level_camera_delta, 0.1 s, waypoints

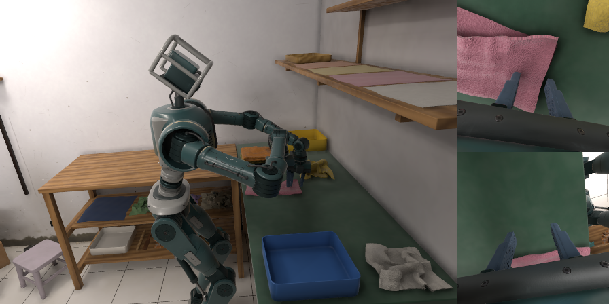R 176 574 1071, -1 100 0, -100 -1 6, 56. L 294 692 1285, -10 100 0, 99 10 -5, 41. Base. Camera 723, -3 36 93, 100 7 0

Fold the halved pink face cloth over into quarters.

R500501500500499500500 L500504499 B500500500
